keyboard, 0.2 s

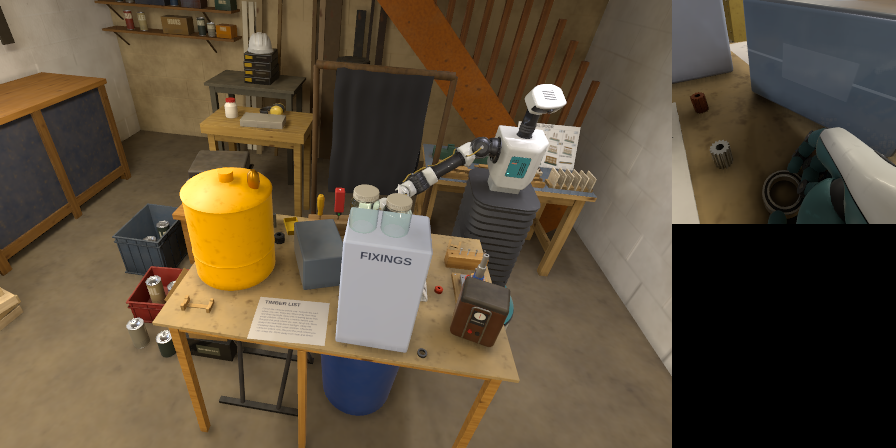R 169 1039 1246, 30 84 -46, -84 0 -54, 25, tips 17 19 107, 17 74 107, 7 44 71, -10 40 63, -21 39 57. Base. Camera 1038, 3 57 82, 100 -5 0

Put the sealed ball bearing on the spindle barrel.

> r8 x15 thumb 0 1 -1 middle 0 0 -1 ring 0 0 -1 little 1 0 -2
